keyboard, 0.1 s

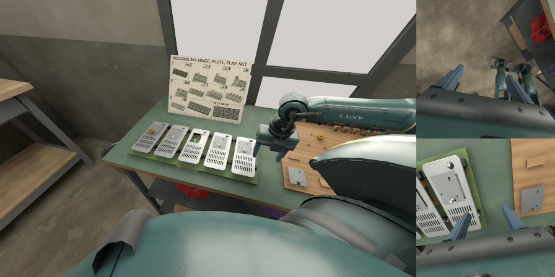R 211 404 305, -1 100 1, 97 1 -26, 71. L -419 272 32, 0 100 0, 92 0 38, 94. Base. Head -25 46. Camera 481, 0 72 70, 100 0 0

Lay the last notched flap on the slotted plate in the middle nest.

R> d23 f1 s9
